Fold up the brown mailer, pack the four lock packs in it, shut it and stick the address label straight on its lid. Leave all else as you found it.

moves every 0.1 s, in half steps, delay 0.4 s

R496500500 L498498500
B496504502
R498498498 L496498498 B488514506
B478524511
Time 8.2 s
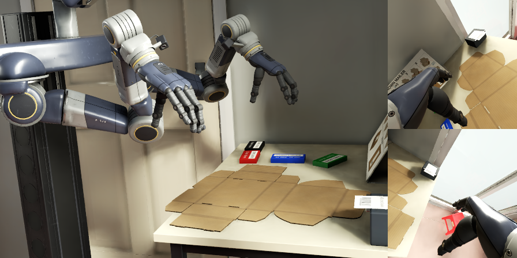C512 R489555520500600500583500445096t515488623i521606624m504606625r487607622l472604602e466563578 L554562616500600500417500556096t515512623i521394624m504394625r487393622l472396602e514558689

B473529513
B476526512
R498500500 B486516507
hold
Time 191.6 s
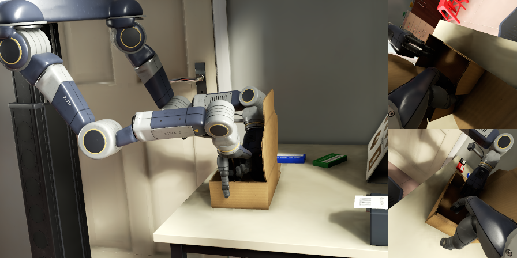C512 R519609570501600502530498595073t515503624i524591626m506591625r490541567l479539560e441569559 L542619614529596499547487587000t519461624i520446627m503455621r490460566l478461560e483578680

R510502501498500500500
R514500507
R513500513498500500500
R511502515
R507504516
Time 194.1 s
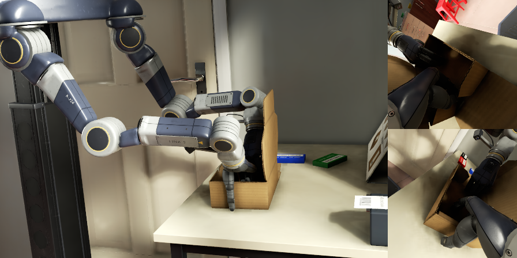C512 R521620573501600502533498594073t515506625i524591626m506595625r490540566l479539560e442568561 L542619611529596499549486586000t521463625i520447626m504458620r490460566l478461560e485577679

R493510486i500494500m500493500r500501498l500500498 L493524486m501503498
R493512490498502502500t500503499i500494500m500493500r500500497l500500498 L493524490
Rl500500498
Rr500501498l500501498 L494524496500504502500
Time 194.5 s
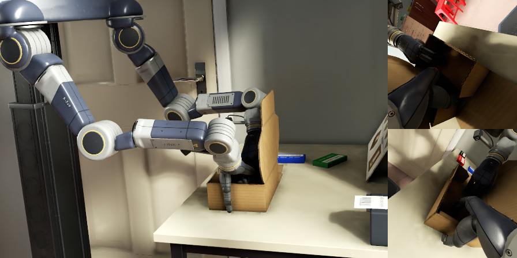C512 R520620570501600502536498593064t515511625i524590625m506591625r490540563l479540557e440570560 L542619607529596498551486585000t521463625i520447626m504459619r490460566l478461560e487576677

Rt500501500
Rr499500500l500500501
Rt500500501r500499502 Lt497487496i501497501m501502499
Rt500499500m500497501l501499502 L494518496t499495499i500499501m500501500
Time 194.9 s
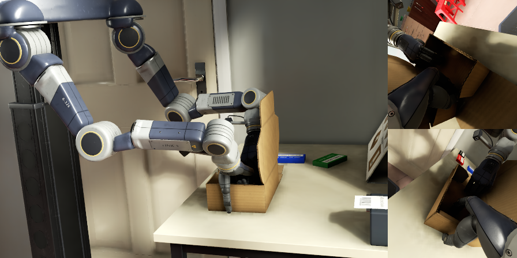C512 R519620568501600502537497593060t515512624i524587625m506587624r490541560l479540555e439570559 L541619606529596498552486584000t521463625i520447626m504459619r490460566l478461560e488576677

Ri500496500r500500502l501500502 L494512496t500501500i500499500m500499500
Rr500500502 L494506496t499502500i499497500m499497500
Rt500493500i499503500m500503500l500500502 L496498498502500500500t499502499i499492501m499496500
Rr500500502 L498482500t499502499i499491501m499495501
L500470504500498500500t495510499i501484499m498484504
Rt500496500i499503500m500503501r500500502l500500502 L503472514500494502500t493514499i502482499m499480504
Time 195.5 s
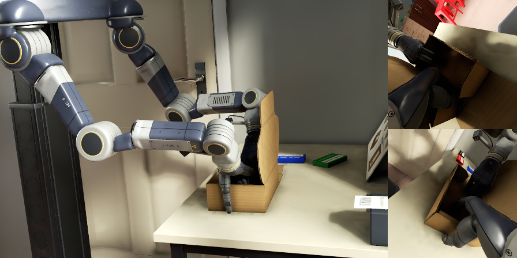C512 R520620568501600502537497593060t515511624i524587625m506587625r490541562l479540556e439571559 L541619606529596497553487584000t523465625i520448626m504459619r490460566l478461560e488576677

Ri500504500r500500502 L503484524502490502500t494510500i503488499m501480504
Rr500499503 L505490528502486502500t497503500i503493499m502487502
Rm500503501l500499502 L506494530500484502500t499498501i502499500m502493502
Ri500502501 L506494532500484502500t499497500i502500499m502497501
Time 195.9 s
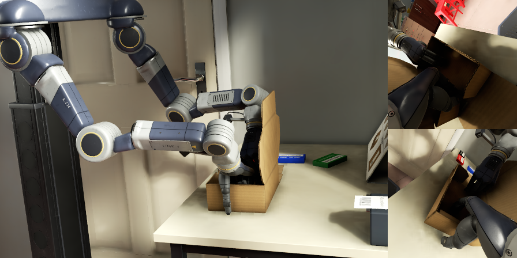C512 R519620568501600502537497593068t515505624i524588625m506589624r490541564l479540558e439571559 L541615606529596498552486584007t521469625i519442627m503452621r490460566l478461560e488576677

R496510500498500504500i500500501m499504502l500499503 L506494532502486502500i501500500e493500514
Ri500499500 L506494532502486502500m502499500
Rm499505502l501500503 L505490528502486502500m501499500
L501478510
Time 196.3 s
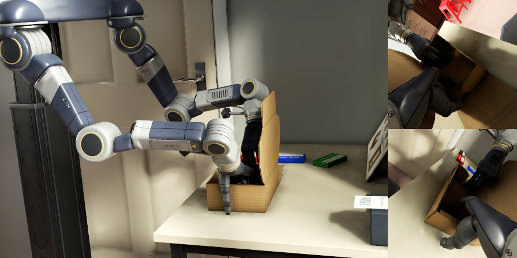C512 R519620568502600502537498593072t515503624i524591625m507589624r490541566l479540558e439571559 L542612612527596501544486589032t516478624i523430626m504432625r490460566l478461560e486577679

Rm499506501l501500503 L494460492500496500500
Rm499506501 L490446495
Rm499506501r499499499 L487442511498498504500
Rm499506501 L494456530493492510500
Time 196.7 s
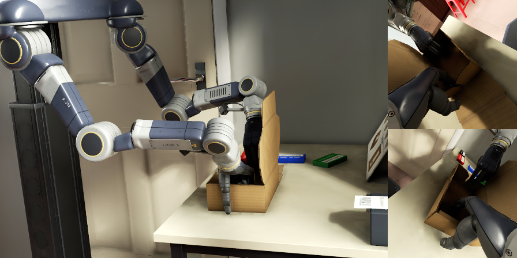C512 R519620568501600501537498593072t515503624i524591625m507589625r490540567l479539559e439571559 L544611619525597505534486593031t515476624i524430626m506430625r490460566l478461560e483577681

R494514500 L504476548489486517500
Rm500506500 L511492558487484521500
Rm500507500r500500499l500500503 L513498563485482521500
R494514498r501500499 L515500565485480521500
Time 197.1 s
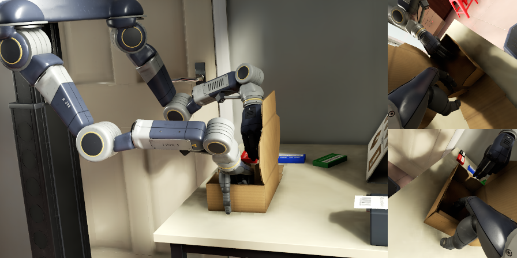C512 R520620568501600501537498593073t515503624i524591625m506590626r490540567l479539559e439570559 L542600619524597505532487594031t515476624i524430626m506430625r490460566l478461560e486576682

L515504563485482521500
R492512494500502504500 L517514557487482517500
R490512493 L519528551491482511500
R490514491500504504500m500503500 L520540545494482504500
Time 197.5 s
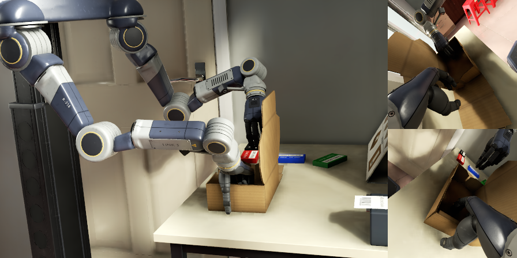C512 R520620568502600501537499593073t515503624i524591625m506591625r489540567l479539559e439571559 L543597631510599497521501598031t515476624i524430626m506430625r490460566l478461560e484576685

R488514491m500501500 L520544537496484502500
R488514491m500500501 L511528521498492500500
Rm500499501l501499504
R490512493
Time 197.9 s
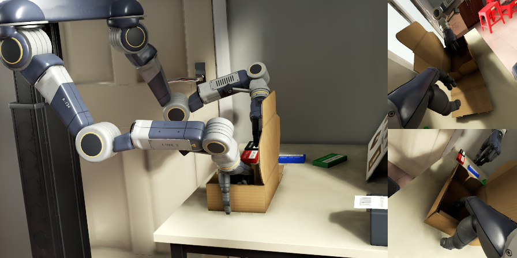C512 R519620568502600500537499593075t515503624i524591625m506594625r490540566l479539559e438571559 L547600644499599487506513599031t515476624i524430626m506430625r490460566l478461560e482576688

R490514495500502504500m501498501
Rm501497500
Rr499500500
Rm500496500
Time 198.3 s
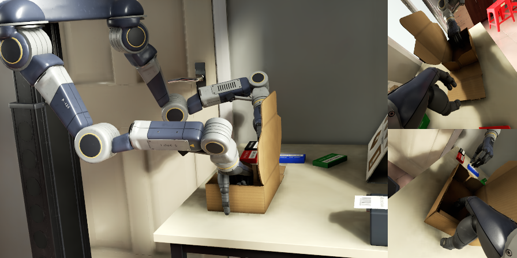C512 R519620567502600500538499592075t515503624i524591625m506594625r490540566l479539560e438571559 L550606649499599485499515599031t515476624i524430626m506430625r490460566l478461560e480577688

Rm500496500
Rm500495500
Rr501500500 L498496500
Rm500496500l501499503 Le500496508
L498498498500498500500
Rm500497500
hold
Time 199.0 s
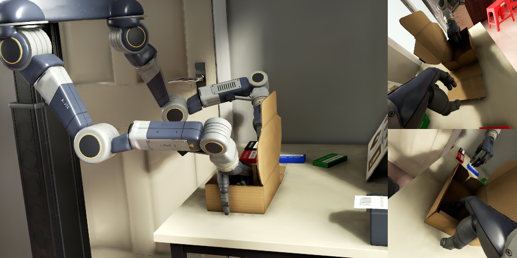C512 R519620566502600500539499592074t515503624i524591625m506592625r489540566l479539560e437572559 L550606649499599485499515599031t515476624i524430626m506430625r490460566l478461560e480577688

Rm500497501 Lt500501500i500498500m500501500
Lt500509502i499490502m499508496
Rm500497501 Lt500521502i496477502m499519479
Lt500530499i494472499m499525460
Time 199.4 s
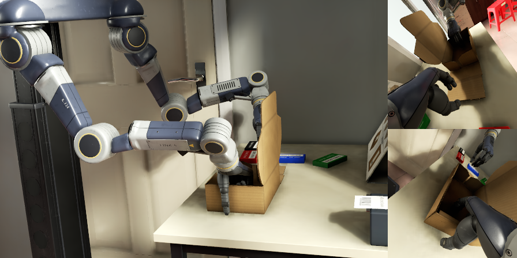C512 R519620567502600500539499592073t515503624i524591625m506591625r491540566l479539560e437571559 L550606649499599485498515599031t515476624i524430626m506430625r490460566l478461560e480577689

Lt500528497i493475496m500517457
Li498486496m500507472
Rl501500503 Li497493498m501502489
Lm501500496
Lm501500497
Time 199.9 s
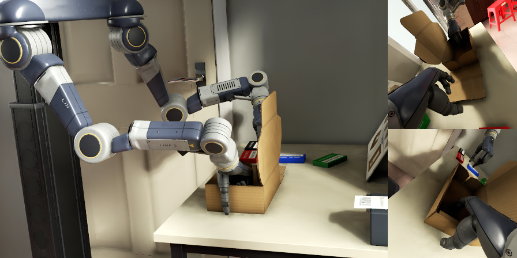C512 R519620567502600500539499592073t515503624i524591625m506590625r491540566l479539560e438571559 L550606649499599485498515599050t515495626i520409628m505450604r490460566l478461560e480577689

hold
Lm500500499
Rm500498500
hold
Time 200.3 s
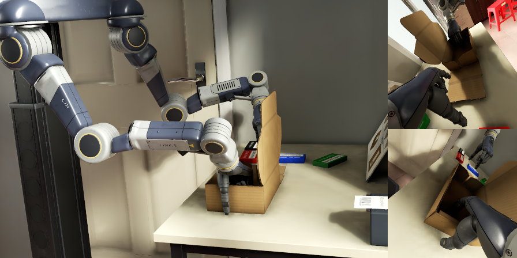C512 R519619567502600500539499592073t515503624i524591625m506591626r491540566l479539560e438571559 L550606649499599485498515599072t515512623i516394624m506457576r490460566l478461560e480577689

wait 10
Rm499498500
Rl500500503
hold
hold
hold
Rr499500500l501500503
hold
Rm500498500
hold
hold
hold
Rm501498501
hold
Rl502500503
hold
Rl502499503
hold
Rm500498501
hold
hold
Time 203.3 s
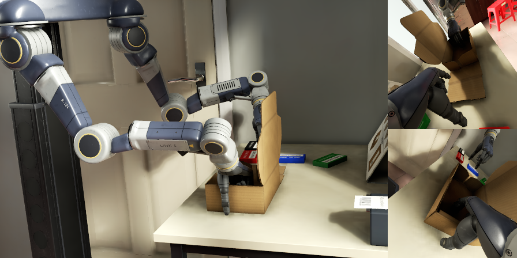C512 R519620566502600500539499592073t515503624i524591625m507591625r490541566l479540560e437571559 L550606649499599485498515599072t515512623i515394624m506457574r490460566l478461560e480577689

R490514497l502500503
hold
Rm499498500
Rl503500503
hold
Rm500499500
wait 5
R492514498 L500506498500502500500t500487502i500514502
R496514500 L500512496t500483501i500517500
L500512494t500485499i500516497
R496514500l502500503 L500514494500502498500t500490493i500512487
R496518500m499500501 L502514494t500494491i500505492
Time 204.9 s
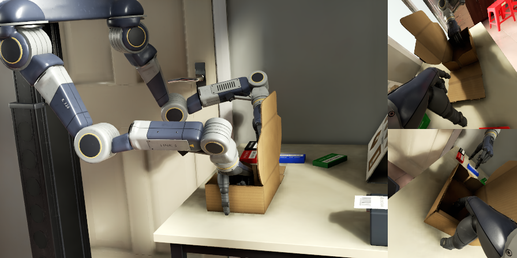C512 R519620566502600500539499592073t515503624i524591625m506590625r490541566l480540560e438571559 L550606649499599485498515599072t515512623i515394624m506457574r490460566l478461560e480577689

R496522498m499501501l502501503 L502514494502502500500t500497494i500504492
R496524498l500500501 L500514494t500496494i500501497
R496528498m499503501r500499499l499500499 L502514494t500496499i500503499
Rm498503502l499499499 L502516494500502498500t501488497i501509498m500500498r500499498l501500498
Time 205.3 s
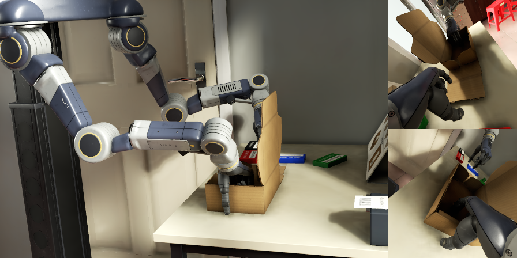C512 R519620567502600500539499592072t515503624i524591625m507589625r490541566l481539560e438571559 L550609648499599485500515599044t515494623i515415621m506457574r490460566l478461560e480577689

Rm498504502l499500499 L502516494t500498499i500502499m500499500r500499500l501500500
Rm498505502l500500499 L502514494t501493498i501506498m500500498r500500498l501500499
Rt500501500m498506502 L502514494502502500500t500490497i501509497m500500497r500500497l500500497
L502516494t499504497i499495500m500500501r500500501l500500501
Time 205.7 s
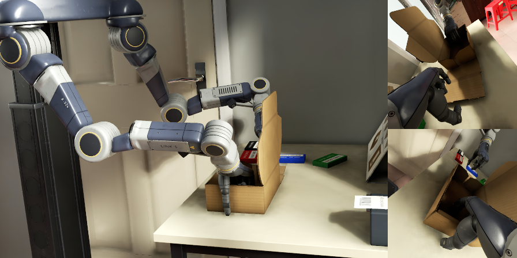C512 R519620567502600503539497592072t515502624i524590625m507588624r490541567l480539561e439571559 L550612647499599486500514599036t515489615i515419613m506457574r490460566l478461560e481577688

Rm498507502 L502516494i499492501m500500502r500500502
Rm498507503 L502522492r500500502l500500502
Ri499501501m497508503 L497528490r500500501l500500501
L495526488t501501500
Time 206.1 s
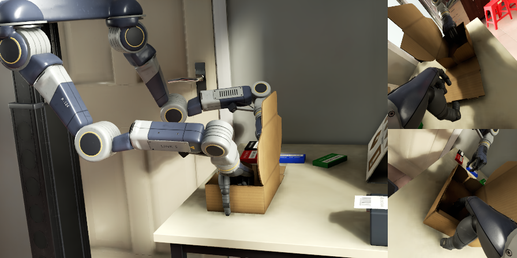C512 R519620567502600503538497592072t515502624i524590625m507588624r490540566l479539560e439570559 L551615646500599486502514599024t516480613i516427611m506456572r490460564l479461558e481577687

R494528498m497509503 L497518486
Rm497510502 L497510486
Ri500502500 L495504486
Rm498511502 L495502486498500500500t500500501
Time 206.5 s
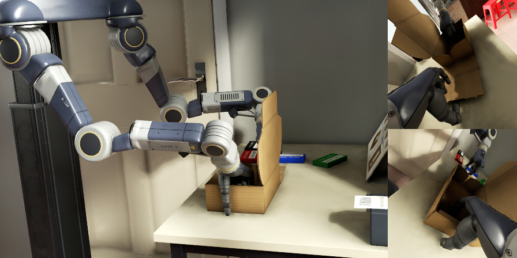C512 R519620567502600503538497592071t515502624i524590625m507588625r490540566l479539560e439570559 L551620645500599486502514599035t514487611i515419612m506456574r490460566l479461559e480577686

L495500486494500500500t500500501
Rm498512502l501499500 L495496488484502501500
Ri500502499m497513502 L495492490476502501500
L495486490472500501500
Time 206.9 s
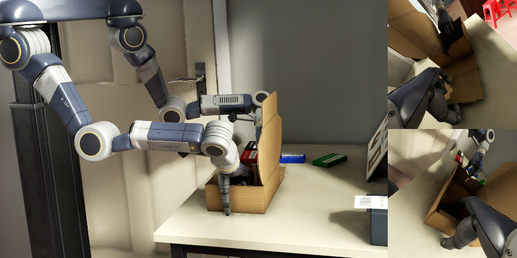C512 R519620567502600503538496592071t515503624i523590626m506588625r490540566l479540560e439570559 L550623642500599487502513599035t515488610i515419612m506456574r490460566l479461560e480578685

Rt499501500i500503499m498513502 L495480490472500501500t502496499
Ri500501500m498514502 L494480490474500501500t502494499
Ri500499500 L493480486478500503500
Rm498514502 L493480484484502503500t502494498
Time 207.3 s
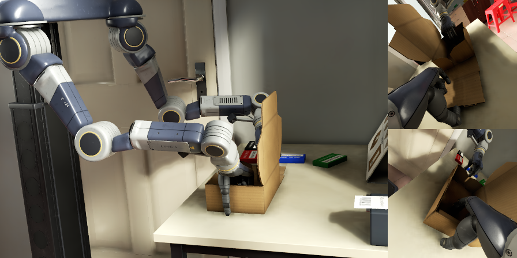C512 R519620567502600503538496592071t515503624i524590626m506588625r490540566l479539560e439570559 L549621641500597477503523597038t514491612i515419612m506456574r490460566l479461560e479578685

Rm498514502l499500500 L497474490490500501500
Rm498515502l500499500 L495474488
Rt500501501 L495474482
L493474476
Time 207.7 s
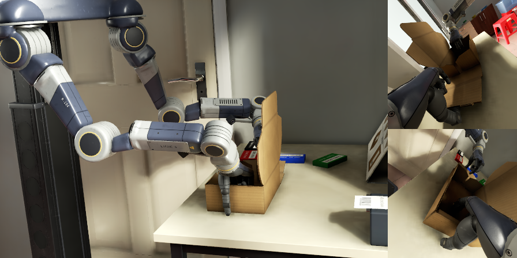C512 R519620567503600503538496592073t515503624i523592625m506589625r490540566l479539560e438571559 L548617639499591459502541591035t515487611i515419612m506456574r490460566l479461560e478579684

Rt500500501 L491474472504500500500t500500501
R494528498496502506500m499515502 L493478474
Rm499516502 L495484480504500500500t500500501
Rt500499499 L497494488
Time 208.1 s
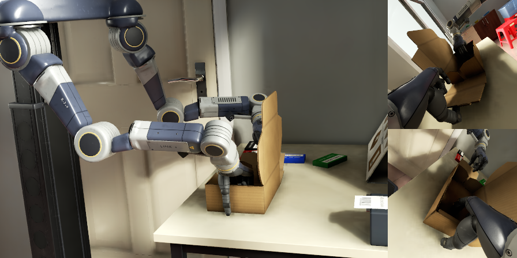C512 R519620567503600502538497592072t515503624i523591625m506590625r490540566l479539560e438571559 L547611636499589455502545589033t516486610i515419612m506456574r490460566l479461560e477579684

hold
Rl500500499 L500500498
Rm499517502
L500502498502502500500
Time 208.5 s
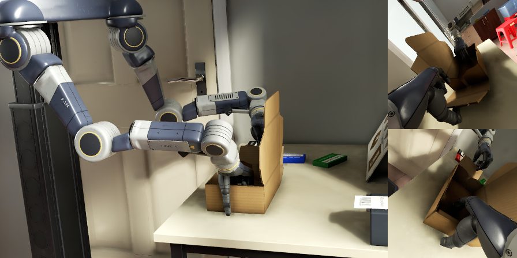C512 R519620567502600502538497592071t515504625i523591625m506590625r490540566l479539560e439571559 L546606631499590457502543590035t515488611i515419612m506456574r490460566l479461560e476580682

L500510500514508499500e513492511
L498516502526514499500
Rt501500500l500499500 L498520504532516496500
L496522502532518496500
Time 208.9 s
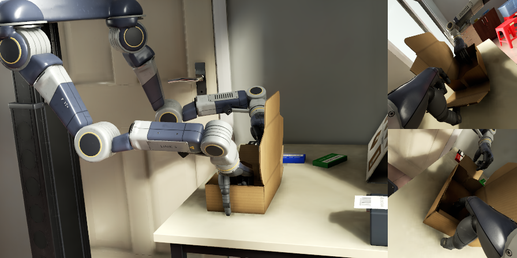C512 R519620567503600503539497592072t515503624i523591625m506590625r490540566l479539560e438571559 L546606631499591458502542591035t515488611i515419612m506456574r490460566l479461560e476580682

L494520502532518496500
Rm499518501 L494520500532516494500
L494522498534514492500
Rl500499500 L494522496536510492500
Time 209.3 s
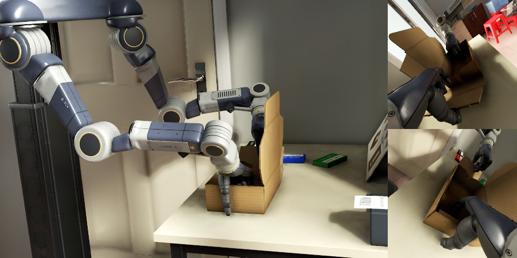C512 R519620567503600503539496592072t515503624i523591625m506590625r490540566l479540560e438571559 L545609632497596473511527596035t515487611i515419612m506456574r490460566l479461560e480578684

L494520494536506492500
L496520492534502490500
Rl500498500 L495522490534500490500
L495520490532500492500t500497499
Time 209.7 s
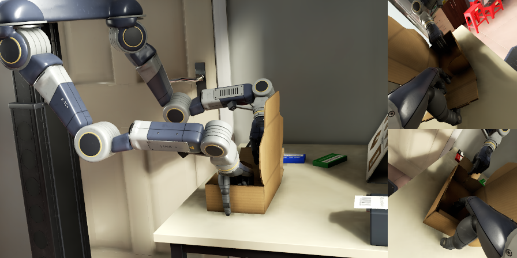C512 R519620567503600503539497592072t515503624i523591625m506590625r490540566l479539560e438571559 L544614634500600498524502597036t515488611i515419612m506456574r490460566l479461560e484576685

L497516490524500493500
L497510490516500495500
L498506492
Rm499519501 L498504494500500500500
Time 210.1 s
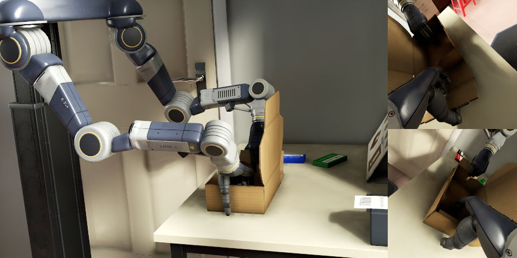C512 R519620567503600502539497592072t515503624i523591625m506590625r490540566l479539560e438571559 L544618635507597524525475594036t515488611i515419612m506456574r490460566l479461560e486575683

L500500496486500505500
L500494498472500509500t500499500
L502490502464500510500
L504486504464500510500e491502514
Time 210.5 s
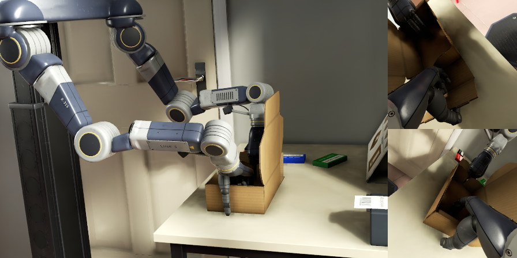C512 R519620567503600502538497592072t515503624i523591625m506590625r490540566l479539560e438571559 L544619634510593536524463590035t516487610i515419612m506456574r490460566l479461560e488575682

L504486506464500510500t499499501
R494528498 L506486506464500510500t499500501
L506488506466500510500
Rl500499500 L506488508468500510500
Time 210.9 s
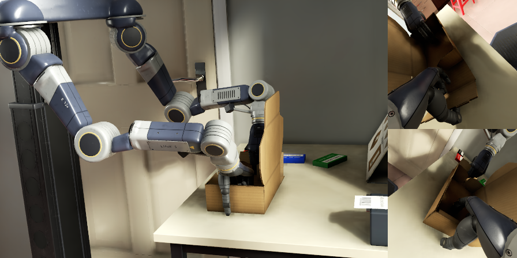C512 R519620567503600502538497592072t515503624i523591625m506590625r490540566l479539560e438571559 L544618634506598519526480595034t516487610i515419612m506456574r490460566l479461560e486576683

L506488508470500508500
Rm498520501 L506490508470500508500
L506490508470500510500
L504492508472500507500
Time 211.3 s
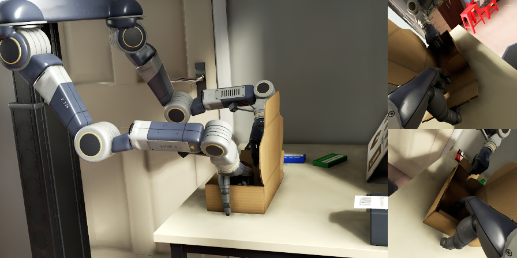C512 R519620567503600502538497592072t515503624i523591625m506590625r490540566l479539560e438571559 L544615634498600493527508596035t515487611i515419612m506456574r490460566l479461560e485576685

L502496504482500505500
hold
hold
hold
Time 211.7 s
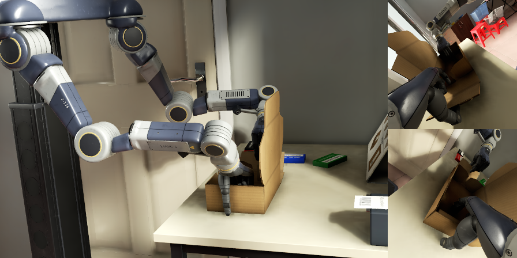C512 R519620567503600502538497592072t515503624i523591625m506590625r490540566l479539560e438571559 L546612635492595470525532591035t515487611i515419612m506456574r490460566l479461560e486575685

hold
L502502500
L502504500
hold
L500502500
hold
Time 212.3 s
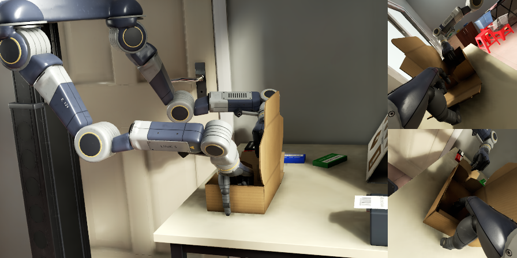C512 R519620567503600502538497592072t515503624i523591625m506590625r490540566l479539560e439571559 L546611635490592462524539589035t515487611i515419612m506456574r490460566l479461560e487575685

hold
Rm499521500 Lt507490503i506507504
Lt509474500
Lt509469498i505508503
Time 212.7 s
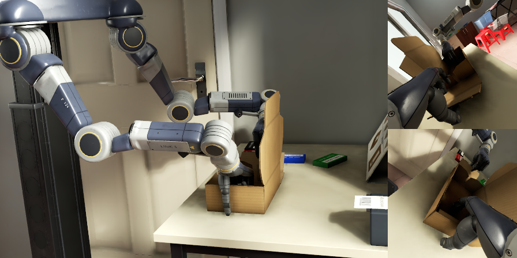C512 R519620567503600502538497592072t515503624i523591625m506590625r490540566l479539560e439571559 L546611636490592462524539589035t515487611i515419612m506456574r490460566l479461560e487574685

Lt508468495i503511501
Rt499500500m499511500 Lt507469491i502511500
Ri500500501m500502501 Lt506469489i501511499
Rm501486501 Lt504469487i499512497
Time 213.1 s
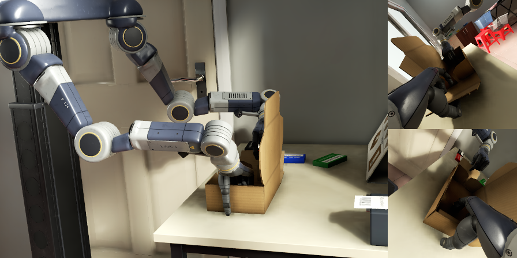C512 R520620567503600502538497592075t515503624i524591625m506595625r490540566l479539560e439571559 L546612636490592462524539589018t521473614i521425616m506456574r490460566l479461560e487574685

Rm501483500l500501500 Lt503470485i499512497
Rt499502501m501482500 Lt503469484i499512496
Rm500484499 Lt503469484
Ri499502500m500488499
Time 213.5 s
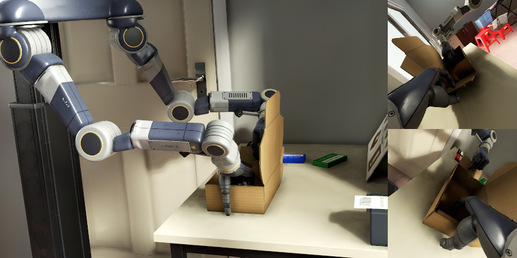C512 R520620567502600503539497592082t515502624i524590625m505609625r490540566l479538560e439570559 L546611637491592462525539589000t526453614i523435616m506456574r490459565l479461560e487574686

Rt499503500m500489500
Ri499502500
Rm500501501 Lt498487493i500496498
Rm500502501 Lt497483490i499492498
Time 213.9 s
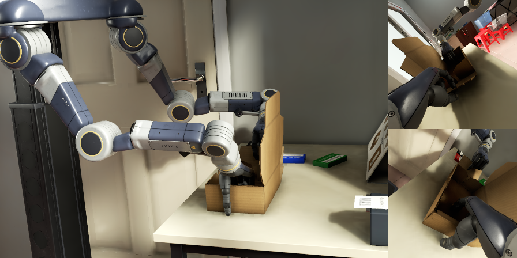C512 R520620567502600503539497592074t515502625i524589626m506592625r490540566l478539560e439570559 L546611637491592462525539589000t524451619i523436617m506456574r490458566l479461560e487574686

Rm500503501 Lt499477486i496483504
Rm500504501 Lt501475484i498490504
Rm500505502 Lt503476484i499499503
Rm500506502 Lt503477485i501501503
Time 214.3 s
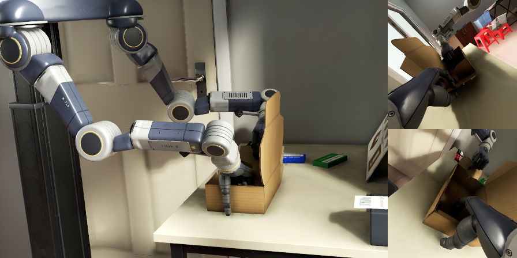C512 R520620567502600503539497592070t515503625i524590625m506586624r490540566l478539560e439570559 L546611636491592462526539588000t523451620i523436615m506456574r490458565l479461560e487574686

Rl501499500
Rm501507502
Rt498502500m501508502
Rm501509502
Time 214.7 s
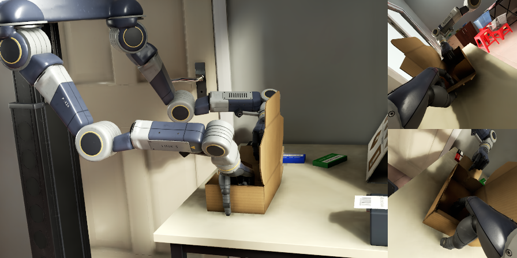C512 R520620567502600503539497592070t515503625i524591625m506586624r490540566l478539560e439570559 L546611636491592462526539588000t523449619i521425619m506455573r490458564l479461560e487574686

Rm500510502
Ri498502500m500511502
Rm500512502
Rm500513502 L498502496
Rm501514502 L500502504
Rt500501499m501515502 L505504512
Rm501516502 L507502520
Rm501516502 L509498526
Rt500499500i499500500m500516502 L512498529
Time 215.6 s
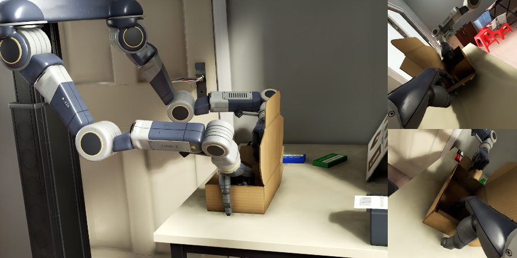C512 R520620567502600503539497592070t514504624i524591625m506586624r490540566l479539560e439570559 L546611636491592462526539588000t523449619i521424622m506455573r490458564l479461560e487574686

Rt501498501i499498500l501499499 L511496527
L509494522t505480487i501501500
Ri500495501 Lt506481487
Rm500508503l500498500
